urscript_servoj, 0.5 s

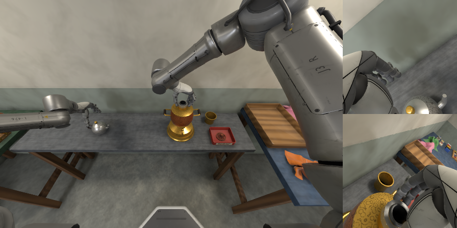R joints 115 24 -117 97 103 -83 160, 639 -61 251, 0 0 -100, 23 -97 0, 50, tips 13 18 134, 27 82 136, 7 85 136, -11 78 131. L joints 60 85 -93 104 43 -27 66, 637 484 131, 0 0 -100, -100 3 0, 104, tips 9 10 133, 25 -111 135, 6 -113 135, -12 -113 132. Torso joints 704. Base. Head 0 46. Camera 137 3 684, 69 0 -72, 0 -100 0
servoj([2.0084, 0.4176, -2.0400, 1.6912, 1.7916, -1.4513, 2.7978]) # right
rq_move(132) # right
set_thumb([0.013, 0.018, 0.134]) # right
set_index([0.027, 0.082, 0.136]) # right
set_middle([0.007, 0.085, 0.136]) # right
set_ring([-0.011, 0.078, 0.131]) # right
servoj([1.0483, 1.4897, -1.6182, 1.8170, 0.7503, -0.4681, 1.1442]) # left
rq_move(0) # left
set_thumb([0.009, 0.010, 0.133]) # left
set_index([0.025, -0.111, 0.135]) # left
set_middle([0.006, -0.113, 0.135]) # left
set_ring([-0.012, -0.113, 0.132]) # left
set_torso([0.704])
set_base([0.000, 0.000, 0.0000])
set_head([0.0002, 0.7997])

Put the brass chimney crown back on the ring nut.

servoj([2.0760, 0.5651, -2.0383, 1.8265, 1.6582, -1.4109, 2.5991]) # right
rq_move(71) # right
set_thumb([0.011, 0.005, 0.134]) # right
set_index([0.025, 0.097, 0.136]) # right
set_middle([0.007, 0.099, 0.136]) # right
set_ring([-0.011, 0.097, 0.131]) # right
servoj([1.0498, 1.4883, -1.6188, 1.8164, 0.7518, -0.4697, 1.1433]) # left
set_thumb([0.009, 0.009, 0.133]) # left
set_index([0.025, -0.112, 0.136]) # left
set_middle([0.006, -0.113, 0.136]) # left
set_ring([-0.012, -0.113, 0.131]) # left
set_base([0.000, 0.000, 0.0003])
